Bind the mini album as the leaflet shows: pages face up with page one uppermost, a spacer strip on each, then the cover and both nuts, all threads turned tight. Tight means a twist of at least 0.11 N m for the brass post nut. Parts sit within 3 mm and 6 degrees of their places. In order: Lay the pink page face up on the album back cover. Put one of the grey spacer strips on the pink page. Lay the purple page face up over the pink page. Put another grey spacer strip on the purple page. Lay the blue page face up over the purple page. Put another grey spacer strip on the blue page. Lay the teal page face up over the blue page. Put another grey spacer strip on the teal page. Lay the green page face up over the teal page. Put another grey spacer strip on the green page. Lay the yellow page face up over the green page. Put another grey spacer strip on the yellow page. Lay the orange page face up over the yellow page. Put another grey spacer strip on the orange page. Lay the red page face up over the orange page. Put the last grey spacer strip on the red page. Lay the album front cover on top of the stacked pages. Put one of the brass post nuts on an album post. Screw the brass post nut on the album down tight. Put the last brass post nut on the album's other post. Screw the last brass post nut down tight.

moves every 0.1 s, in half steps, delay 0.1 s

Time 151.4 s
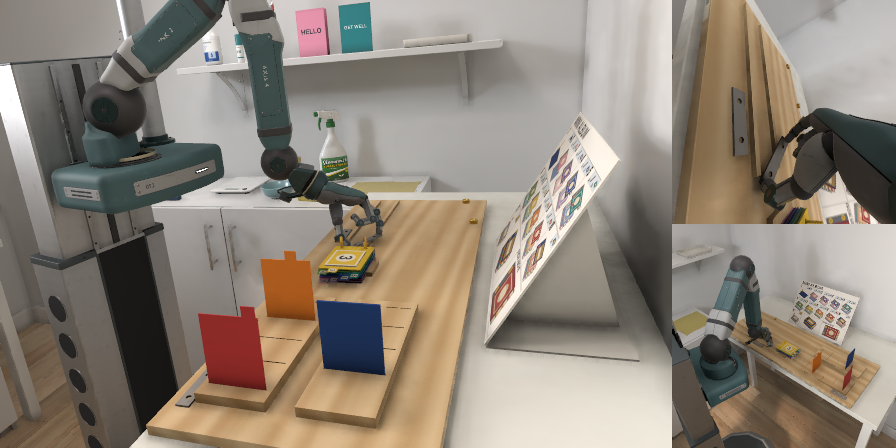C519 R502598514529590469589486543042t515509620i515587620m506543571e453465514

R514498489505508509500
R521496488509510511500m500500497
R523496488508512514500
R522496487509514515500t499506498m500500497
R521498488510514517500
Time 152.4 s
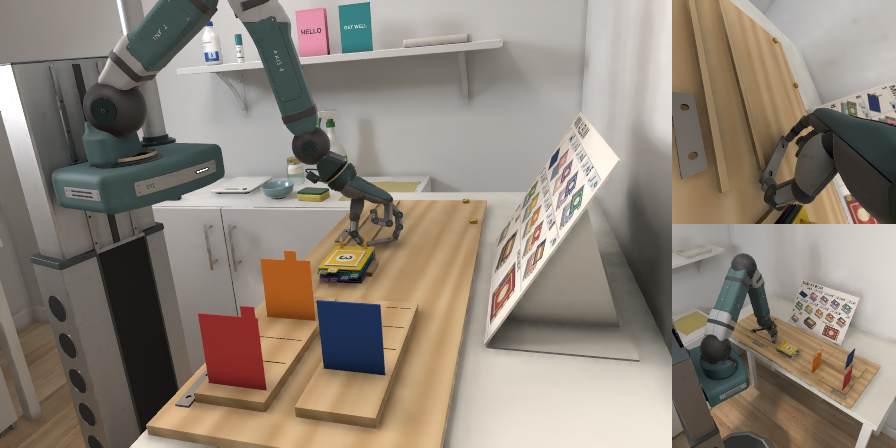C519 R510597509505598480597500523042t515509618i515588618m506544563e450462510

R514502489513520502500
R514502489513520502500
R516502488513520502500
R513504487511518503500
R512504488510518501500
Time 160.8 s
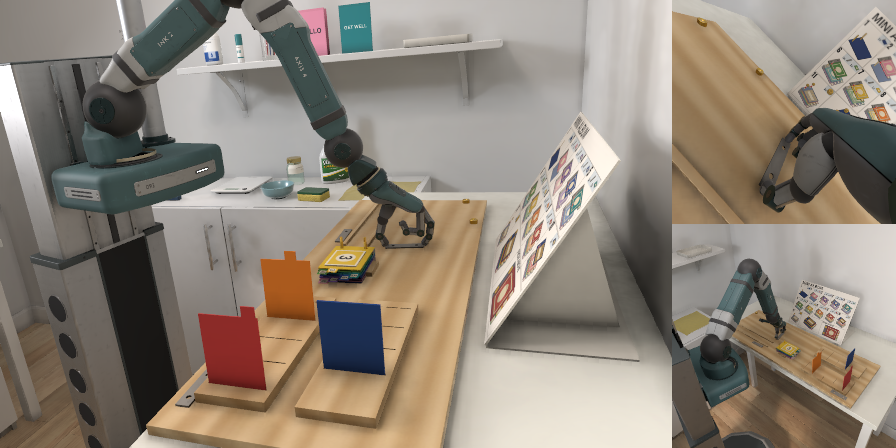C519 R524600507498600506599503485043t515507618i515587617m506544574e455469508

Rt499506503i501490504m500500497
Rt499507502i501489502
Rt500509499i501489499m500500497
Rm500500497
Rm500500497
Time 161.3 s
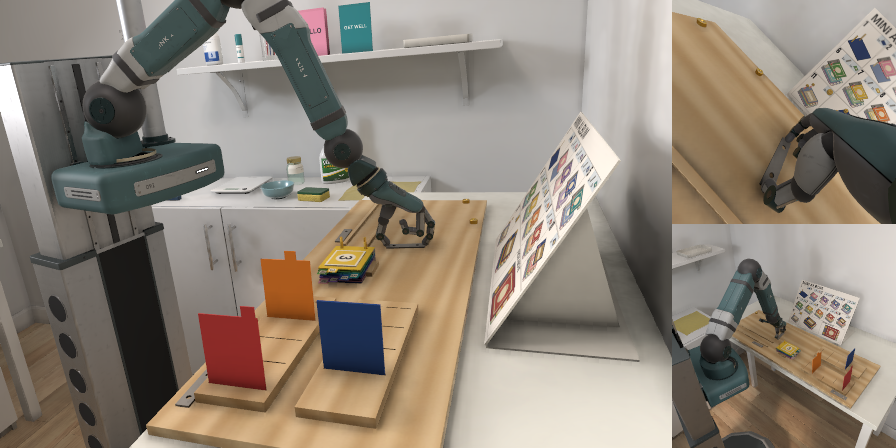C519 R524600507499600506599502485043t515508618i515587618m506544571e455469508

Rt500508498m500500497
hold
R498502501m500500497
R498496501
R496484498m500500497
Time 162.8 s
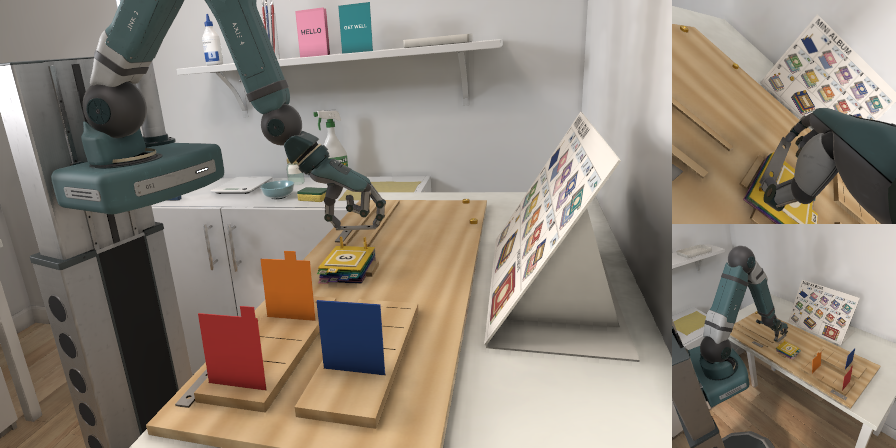C519 R498583494504600506596498471043t515509618i515588618m506545563e436450503

hold
R498504497
hold
hold
hold
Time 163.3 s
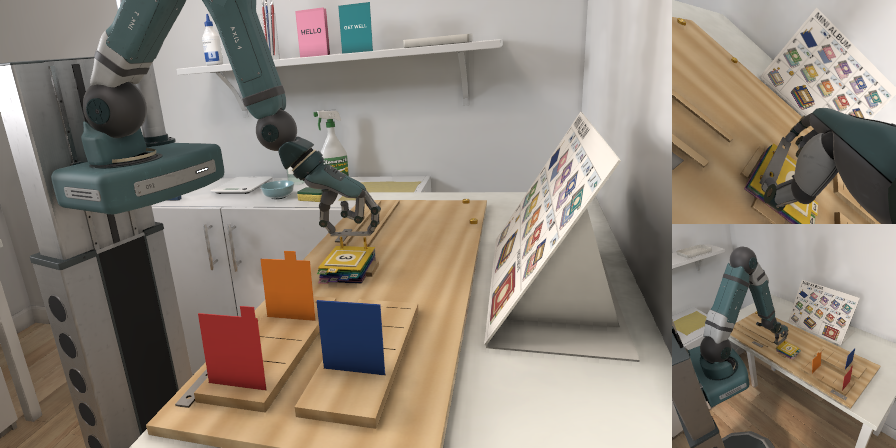C519 R496586493504600506595498470043t515509618i515588618m506545563e437451502

R502500499501500502500
R503502498501500506500
R505506497501500509500
R503506498
R500506500
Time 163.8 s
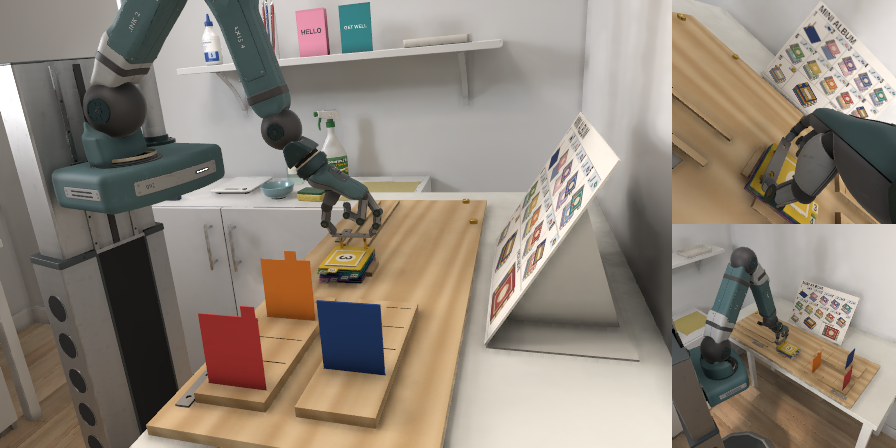C519 R497587493499600506595502470043t515509618i515588618m506545563e437452501

R498506501500500500500
R500506500
R500508500
R500510500
R500510500
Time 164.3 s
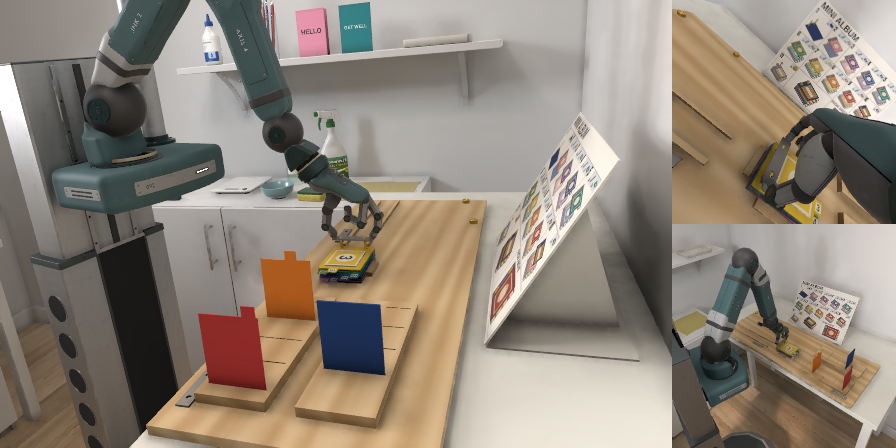C519 R497589493499600506595502470043t515509618i515588618m506545563e439453501

R500510500
R500510500
R500510500
R500510500
R500508500
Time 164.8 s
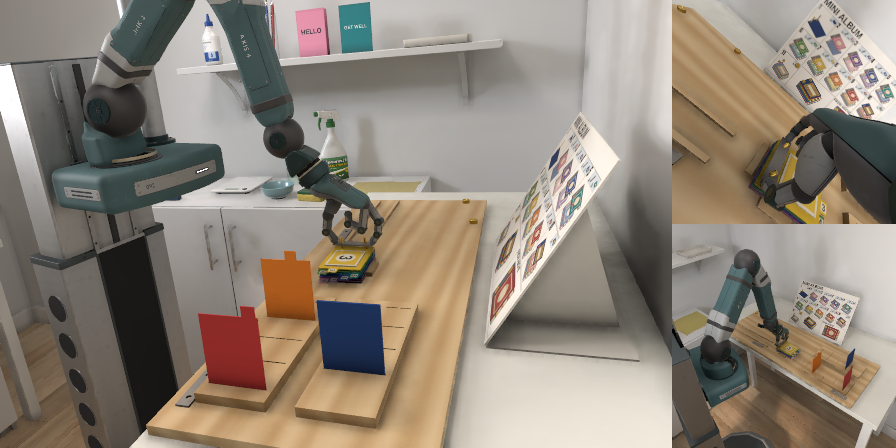C519 R497591493499600506595503470043t515509618i515588618m506545563e441455501

R500508500
R500508500
hold
hold
hold
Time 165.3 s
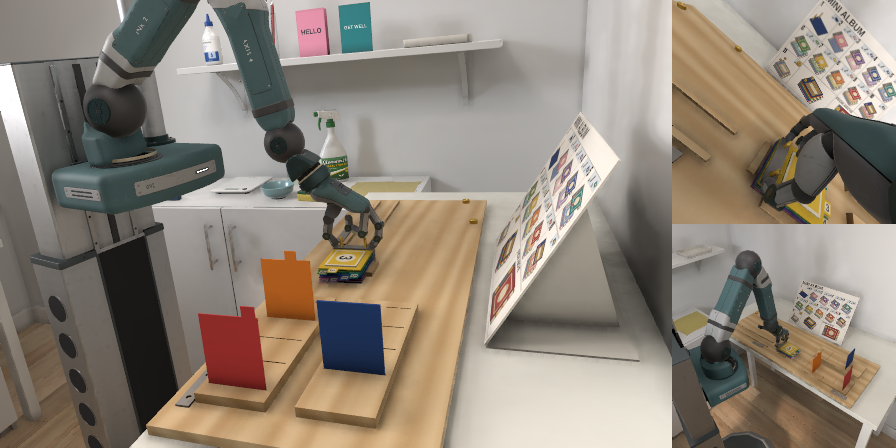C519 R497593493499600506595502470043t515509618i515588618m506545563e442456500

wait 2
R500498500t500504499i501494499
R500496500t500501500i500499500
R500494500t500498503i500502503
R500492500t500499502i500501502
R500488500t500498504i500504505m500499502
R498484497t500495504i500504505m500499506
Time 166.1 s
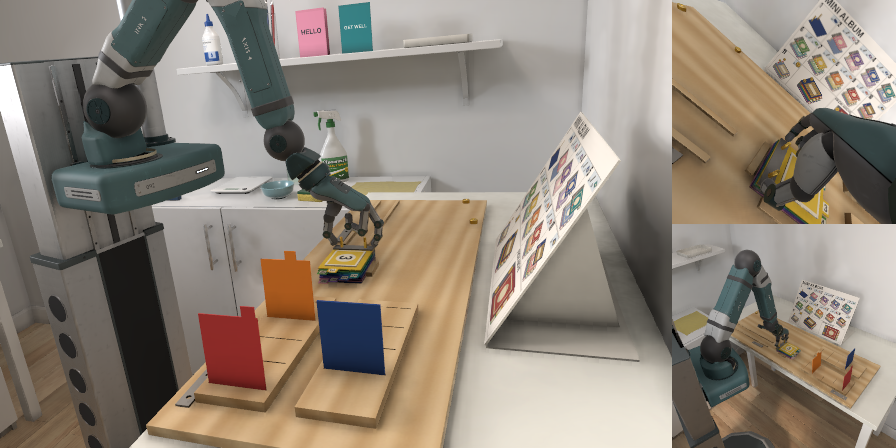C519 R497592493499600506595502470045t515507620i515590620m506545563e441455500

R490480480496500500500t500490504i500505505
R481480460493500500500t501491502i501506502m500500506
R471474436488500500500t502493500i500504500m500500506
R464470419484500500500t499497500
R459466408482500501500t499498500m500500503
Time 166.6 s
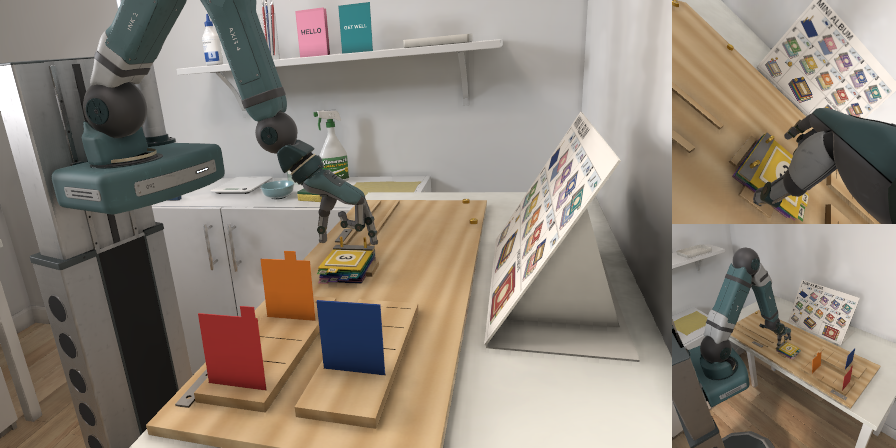C519 R494587485500600501595501470060t516497625i515599626m506544571e436451498

R458464406480502502500
R457464404481502504500
R458466402480502505500
R458466402480502505500
R458464402481502507500
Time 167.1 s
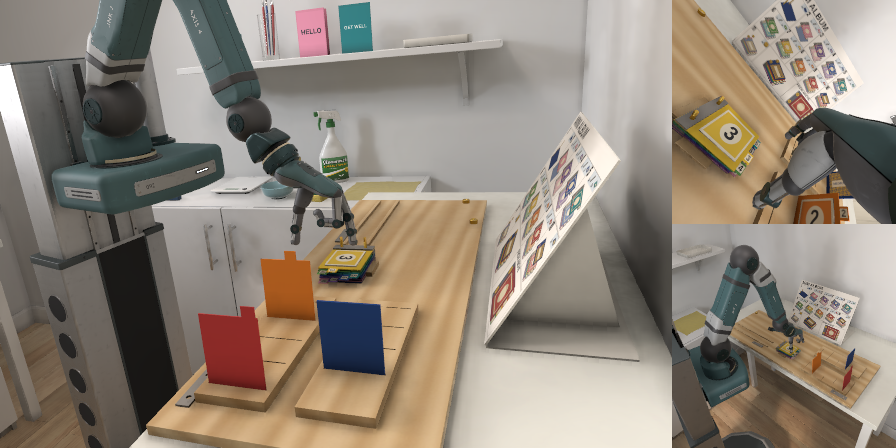C519 R482577459497599483595498469062t515495625i515599625m506544574e422445491

R456464403482500509500
R459468403480500510500
R463488418484500507500
R471508436487500505500
R482528462
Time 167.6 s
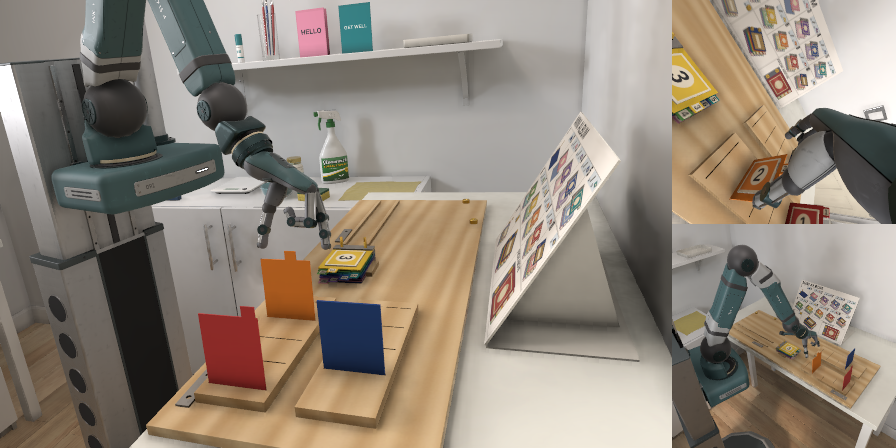C519 R473570438491595470595499469062t515495625i515599625m506544574e416443488

R493536484
R497526495
R497510499
hold
R500500500500500500500
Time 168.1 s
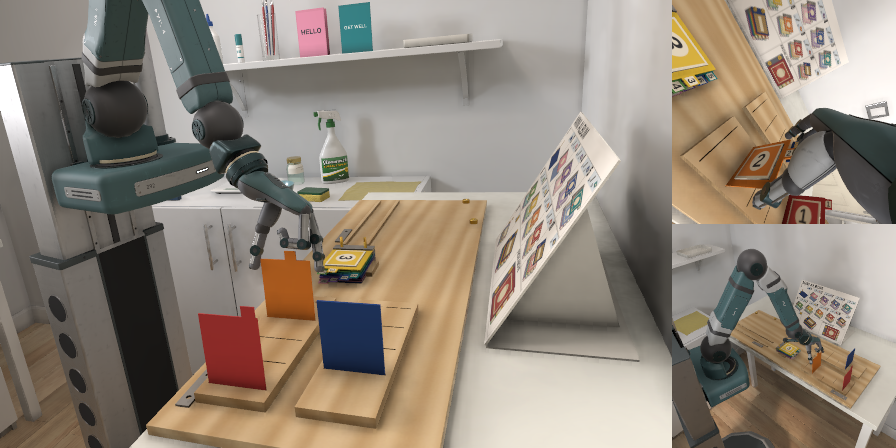C519 R471576433490594466595499469062t515495625i515599625m506544574e419446483

hold
hold
hold
Rt500505500i501494500
Rt500509499i500494500
Rt500505499i500495500
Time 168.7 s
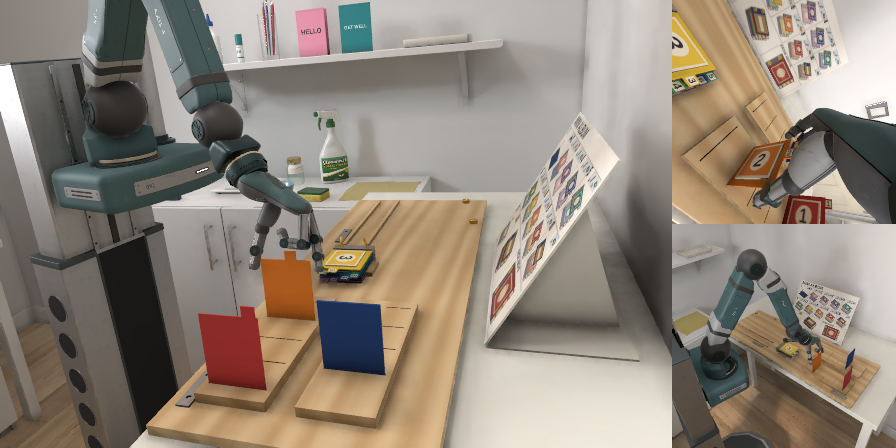C519 R471576433490594467595499469059t515496625i515597625m506544574e419447483

Rt500504500i500495499
Rt500501501i500496501m500500499
Rt500502501m500500498
Ri500498501
Rm500500498
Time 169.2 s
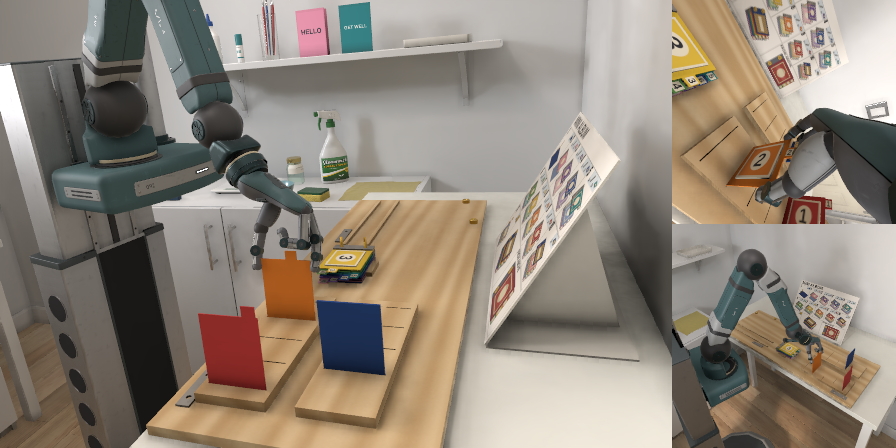C519 R471576433490594467595499469053t516500624i515593626m506544573e419447483

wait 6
R496498498
R494496494
R495482496501500502500
R499466498
R501442502500500500500
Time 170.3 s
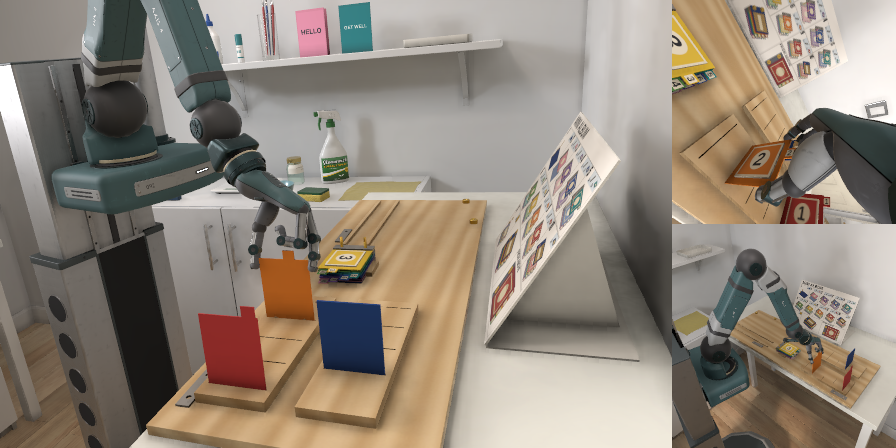C519 R470574433489594467595500469053t516500625i515593626m506544571e417445485

R503426510502500499500
R515436540507500496500
R529460571514500492500
R540484590517500490500
R545494599520500490500
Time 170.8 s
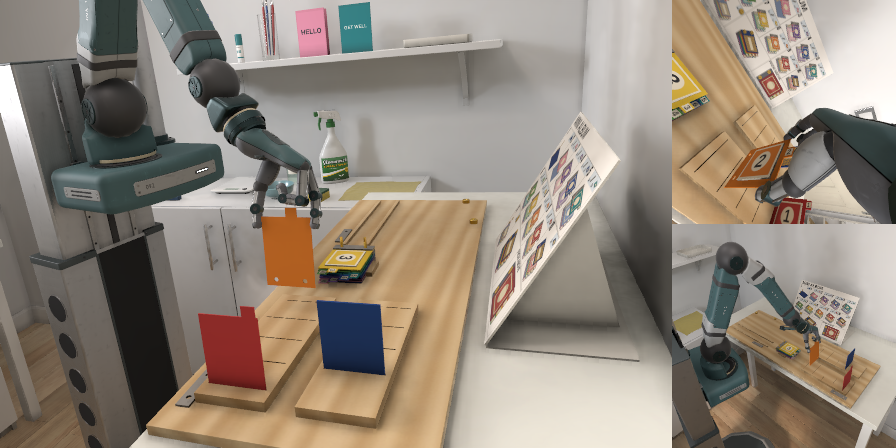C519 R473560440492595471595499469053t516500625i515593626m506544571e408439495

R545500603521498492500
R545500603521498492500
R546500605521498492500
R547500607521498492500
R547500607522498494500
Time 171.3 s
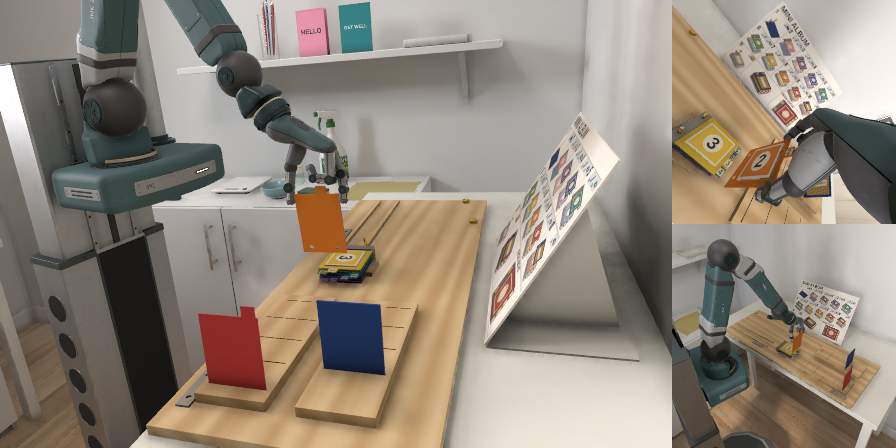C519 R486559468500599489595497469053t516500625i515593626m506544571e409438503

R547502607521498497500
R546502608521498497500
R545506603521500497500
R534526580515500498500
R520548546509500499500
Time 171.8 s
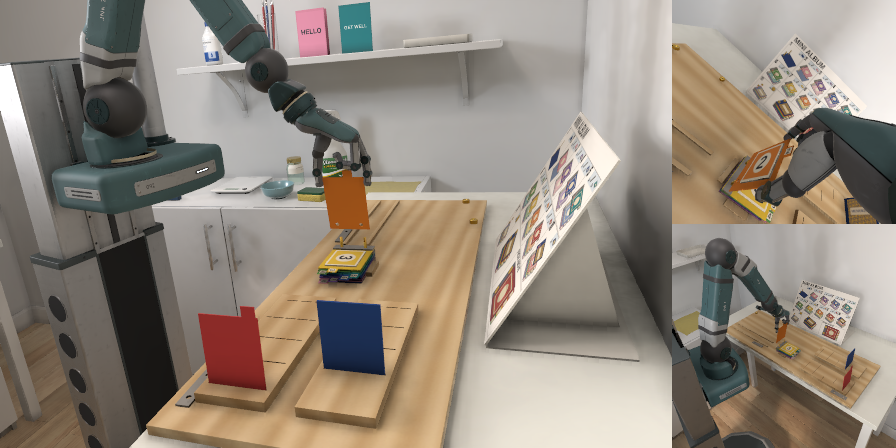C519 R496560492502600505595499470053t516500625i515593626m506544571e413439507

R505554504501500502500
R492548470494500501500
R483534447489500502500
R479524438489500502500
R481528437489500504500
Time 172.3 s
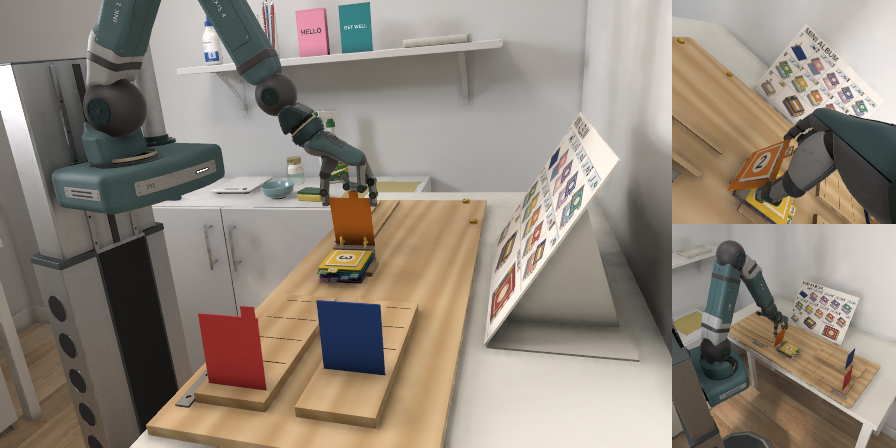C519 R496571491501600505595500470053t516500625i515593626m506544571e423443504

R481538441489500504500
R485546448490500503500
R486548457492500502500
R489546469
R492542479496500500500
